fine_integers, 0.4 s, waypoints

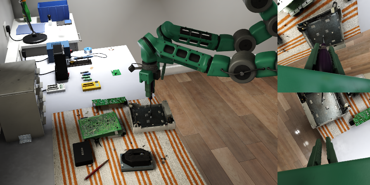R 441 -287 111, 27 38 -88, 94 -29 16, 15. L 533 -132 133, -1 0 -100, -66 -75 1, 29. Camera 870 1030 893, -20 -83 -53, -97 25 -2
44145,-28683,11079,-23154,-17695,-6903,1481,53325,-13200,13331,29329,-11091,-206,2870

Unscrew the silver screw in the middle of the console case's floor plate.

43783,-28537,11019,-23147,-17677,-6878,1481,52389,-11855,10135,31474,3632,-474,27
